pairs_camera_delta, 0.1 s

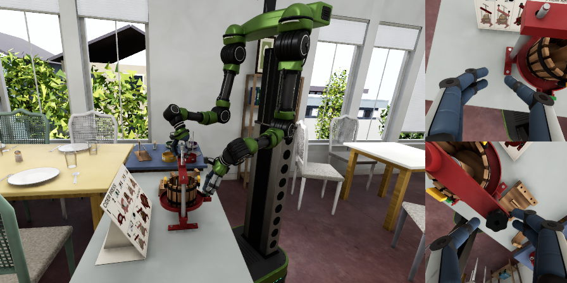R -173 73 1172, -7 96 27, -87 -19 45, 56, tips 0 -37 146, 12 35 146, -12 36 147. L -28 207 915, -51 86 8, -22 -22 95, 27, tips 0 23 145, 12 -22 147, -12 -21 146. Base. Camera 1386, 5 -96 -27

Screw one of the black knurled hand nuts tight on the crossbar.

R: position x=+0 y=+0 z=+0 rotation rx=+0.0 ry=+0.1 rz=+0.1 grip=-9 thumb thumb_x=+0 thumb_y=+4 thumb_z=+0 index index_x=+0 index_y=-4 index_z=+1 middle middle_x=+0 middle_y=-5 middle_z=+0 | L: position x=+0 y=+0 z=+0 grip=+1 index index_x=+0 index_y=-1 index_z=+0 middle middle_x=+0 middle_y=+0 middle_z=+0 | base forward=+0 left=+0 turn_left=+0.0
